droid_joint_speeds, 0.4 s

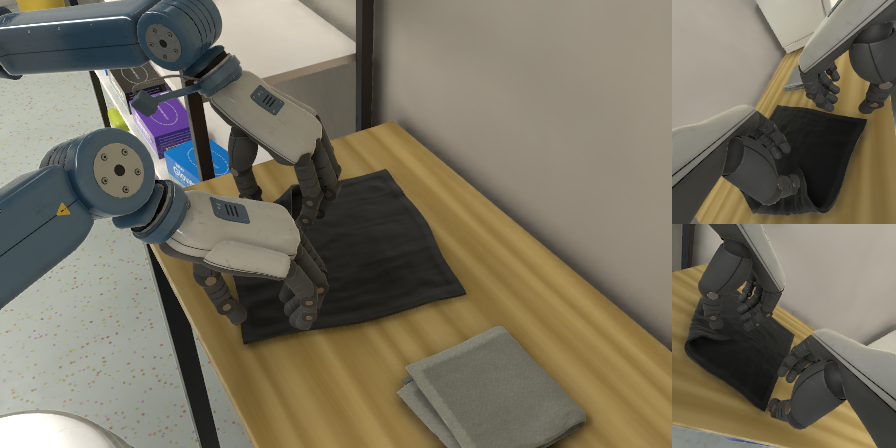R joints -39 25 3 133 -8 -62 48, 387 -404 65, 5 -3 -100, 90 -44 6, 43, tips 21 35 177, 30 99 178, 6 99 178, -18 100 173, -39 103 155. L joints 24 -1 -62 90 20 -65 3, 513 -293 71, 0 0 -100, -47 88 0, 43, tips 21 -34 177, 30 -99 178, 6 -99 178, -18 -99 173, -39 -103 155. Torso joints 627. Camera 74 -869 657, 52 56 -65, 72 -70 -2

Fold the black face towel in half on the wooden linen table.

[0.08, -0.15, -0.11, -0.17, -0.18, 0.08, 0.04, 0.68, 0.000, 0.000, 0.000, 0.000, 0.000, 0.000, 0.000, 0.000, 0.000, 0.000, 0.000, 0.000, 0.000, 0.000, 0.000, 0.00, 0.00, 0.00, 0.00, 0.00, 0.00, 0.00, 0.68, 0.000, 0.000, 0.000, 0.000, 0.000, 0.000, 0.000, 0.000, 0.000, 0.000, 0.000, 0.000, 0.000, 0.000, 0.000, 0.000]
